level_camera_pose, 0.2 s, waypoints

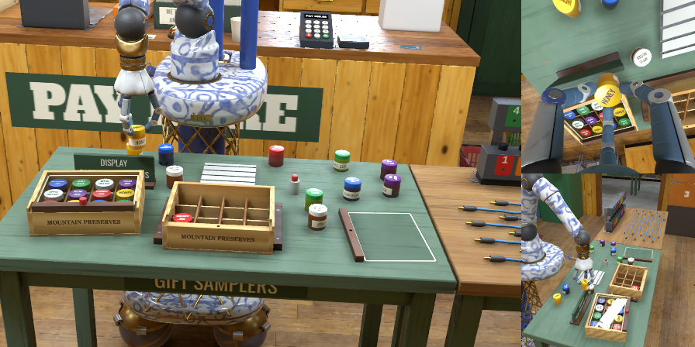R -277 596 1487, 1 100 1, 68 0 -73, 37, tips 0 -27 146, 23 13 146, -23 13 146. Base. Camera 760, 2 43 90, 100 -4 0
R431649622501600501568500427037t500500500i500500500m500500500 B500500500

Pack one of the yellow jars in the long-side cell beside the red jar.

R441649608501600500556499417022t500509497i490494496m512493495
